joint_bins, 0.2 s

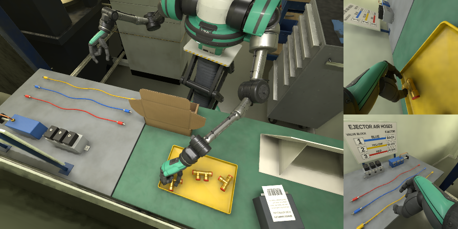R joints -17 41 40 127 53 -74 52, 419 -422 198, 37 44 -82, 77 -64 0, 25, tips 15 19 125, 15 74 126, 6 43 74, -10 41 66, -21 39 59. L joints 51 21 -40 55 51 -41 -63, 706 192 34, 52 27 -81, -46 89 0, 19, tips 15 -23 125, 15 -71 126, 6 -44 74, -10 -40 66, -21 -39 60. Torso joints 343. Base. Camera 817 303 783, -44 -33 -84, -55 83 -3

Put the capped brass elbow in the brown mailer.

128 128 128 128 128 128 128 65 128 128 128 128 128 128 128 128 128 128 128 128 128 128 128 129 124 128 116 133 134 119 50 128 128 128 128 128 128 128 128 128 128 128 128 128 128 128 128 128 128 128
